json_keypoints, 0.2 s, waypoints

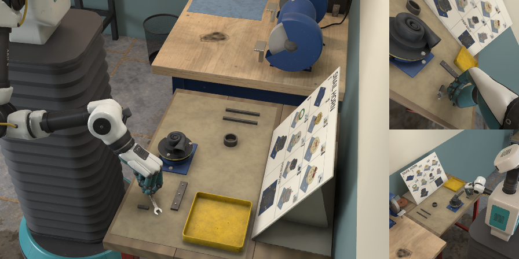R 405 -387 32, -1 -18 -98, 100 -6 0, 0, tips 14 39 124, 25 53 126, 6 48 123, -10 43 56, -22 42 51. Base. Camera 683 -1252 1010, -13 75 -65, 98 17 0
{"arm": {"points": [405.4, -366.0, 150.3, 394.6, -386.8, 32.2, 414.5, -388.0, 32.3], "thumb": [14.1, 38.9, 124.1], "index": [25.3, 52.6, 126.2], "middle": [5.8, 48.2, 122.9], "ring": [-10.1, 43.1, 56.0], "little": [-22.1, 42.1, 50.7]}, "base": [0.0, 0.0, 0.000]}

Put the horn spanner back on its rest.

{"arm": {"points": [407.3, -362.2, 139.8, 396.1, -390.5, 23.2, 416.1, -390.7, 23.1], "thumb": [18.5, 48.8, 121.1], "index": [21.5, 43.4, 122.1], "middle": [5.7, 46.9, 122.3], "ring": [-10.2, 43.2, 55.9], "little": [-21.7, 42.2, 50.8]}, "base": [0.1, -0.1, 0.000]}
